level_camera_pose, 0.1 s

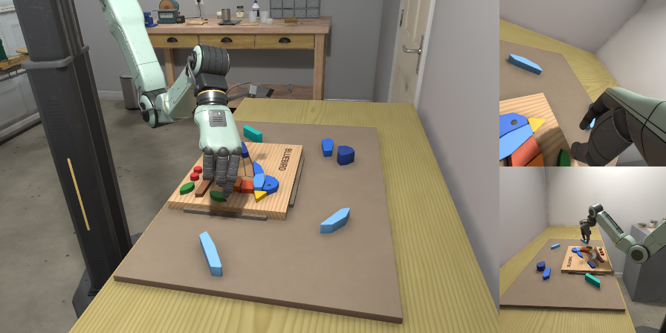R -71 418 710, -11 99 -6, 23 -3 -97, 14, tips 20 33 148, 20 80 150, 8 53 89, -13 49 79. Base. Camera 509, -2 47 88, 100 4 0
R482604427489599494523497403014t500500500i500500500m500500500r500500500 B500500500

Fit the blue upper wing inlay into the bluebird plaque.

R482605424488599491538496408017t500497501i500501501m500500501r500499501
